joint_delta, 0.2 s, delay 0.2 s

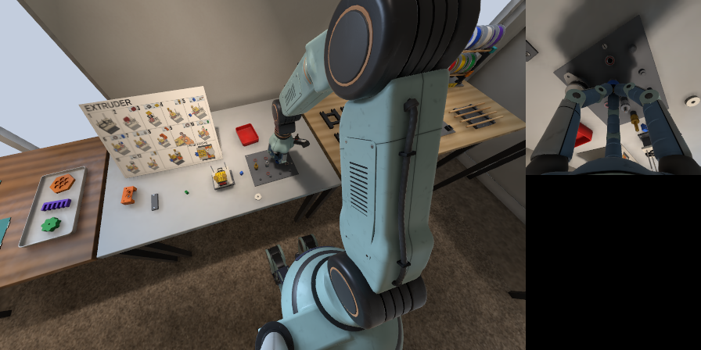R joints 1 24 114 1 32 -122, 424 -3 831, 1 1 -100, -51 86 0, 5, tips 0 -10 147, 9 5 146, -9 5 146. Torso joints 220. Base. Head -17 61. Camera 38 190 1450, 46 -14 -88, -30 -95 0

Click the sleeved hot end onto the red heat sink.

R499495500499506502502t500498500i503501500m498501500 B500500500
